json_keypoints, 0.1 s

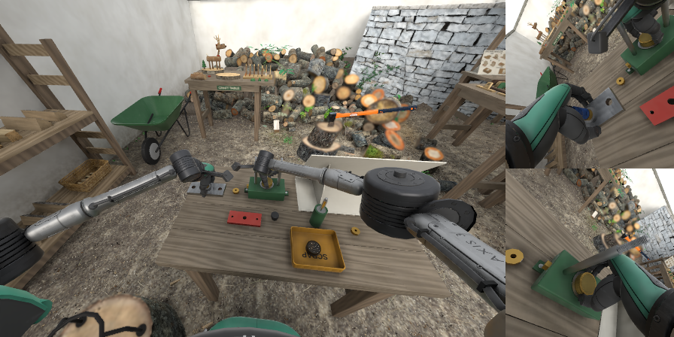R 617 -8 73, 0 -17 -99, 100 -2 1, 41, tips 16 18 124, 24 74 125, 7 73 125, -10 43 56, -22 42 51. L 497 214 146, 0 16 -99, -100 2 1, 47, tips 15 -16 124, 24 -79 126, 7 -79 126, -10 -43 56, -22 -42 51. Base. Head 5 40. Camera 101 8 611, 74 7 -67, 9 -100 0
{"right": {"points": [616.4, 11.9, 191.8, 586.4, -7.5, 73.3, 647.3, -8.7, 73.7], "thumb": [15.6, 17.7, 124.5], "index": [24.1, 74.0, 125.2], "middle": [6.5, 73.0, 125.1], "ring": [-10.2, 43.5, 55.7], "little": [-22.1, 42.0, 51.1]}, "left": {"points": [497.2, 194.7, 264.4, 463.2, 214.6, 146.2, 530.5, 213.4, 145.8], "thumb": [14.8, -16.3, 124.4], "index": [24.4, -78.5, 125.6], "middle": [6.8, -78.6, 126.0], "ring": [-10.1, -43.4, 56.2], "little": [-22.1, -42.1, 51.2]}, "base": [0.0, 0.0, 0.000], "head": [0.089, 0.696]}

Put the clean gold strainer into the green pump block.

{"right": {"points": [616.5, 14.7, 191.4, 593.9, -4.9, 72.9, 639.9, -5.8, 73.2], "thumb": [16.1, 35.0, 121.5], "index": [22.8, 64.6, 123.4], "middle": [6.0, 65.3, 123.0], "ring": [-10.3, 43.7, 55.4], "little": [-21.7, 42.1, 51.2]}, "left": {"points": [496.9, 194.1, 266.8, 470.4, 214.0, 148.5, 522.8, 213.0, 148.3], "thumb": [19.3, -63.3, 105.5], "index": [21.1, -53.6, 119.5], "middle": [6.2, -53.7, 117.8], "ring": [-10.3, -42.7, 56.0], "little": [-21.5, -41.7, 51.1]}, "base": [0.1, -0.1, 0.000], "head": [0.091, 0.696]}
